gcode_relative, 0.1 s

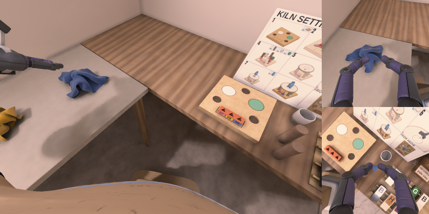R 400 -429 191, 40 8 -91, 18 -98 0, 10, tips 0 -14 146, 0 13 147. L 392 432 191, 73 -13 -67, -17 -98 0, 25, tips 0 21 146, 0 -21 146. Base. Camera 95 14 480, 55 10 -83, 18 -98 0

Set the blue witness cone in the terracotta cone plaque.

T1 G91 G1 X0.1 Y9.9 Z-5.3 A0.4 B0.7 C-3.0 S0.0
T2 G91 G1 X-0.2 Y-0.5 Z0.3 A0.0 B0.0 C0.0 S25.5
